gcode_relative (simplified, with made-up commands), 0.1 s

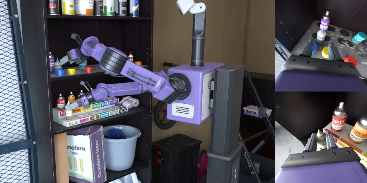R 708 223 964, 73 55 -42, 60 -80 0, 33. L 671 252 1226, 90 -7 -42, -8 -100 0, 50. Base. Camera -499 1412 1422, 52 -83 -22, -85 -53 0

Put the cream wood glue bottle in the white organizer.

T1 G91 G1 X0.2 Y-0.4 Z-4.8 A0.0 B0.0 C0.3 S0.2
T2 G91 G1 X10.2 Y-0.8 Z-2.2
